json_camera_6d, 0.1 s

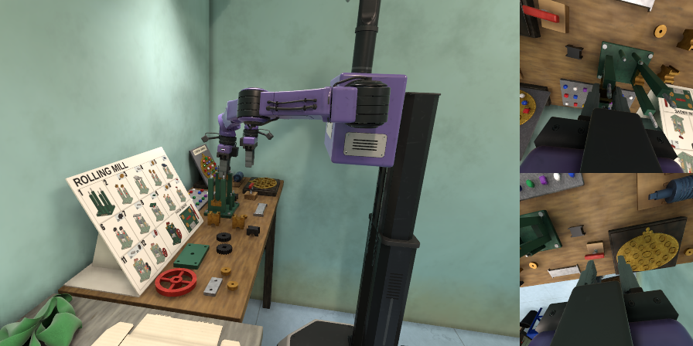R -46 -43 1342, -5 97 25, 16 -24 96, 41. L -144 3 1194, -13 96 26, -15 24 -96, 26. Base. Camera 452, 4 -97 -25
{"right": {"position": [-0.046, -0.043, 1.342], "rotation": [-0.986, -0.091, 0.143, 0.161, -0.238, 0.958], "gripper": 0.041}, "left": {"position": [-0.144, 0.003, 1.194], "rotation": [0.979, 0.166, -0.116, -0.154, 0.237, -0.959], "gripper": 0.026}, "base": [0.000, 0.000, 0.000]}

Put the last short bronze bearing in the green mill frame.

{"right": {"position": [-0.046, -0.043, 1.342], "rotation": [-0.986, -0.091, 0.143, 0.161, -0.238, 0.958], "gripper": 0.041}, "left": {"position": [-0.143, 0.016, 1.197], "rotation": [0.931, 0.361, -0.058, -0.154, 0.241, -0.958], "gripper": 0.024}, "base": [0.000, 0.000, 0.000]}
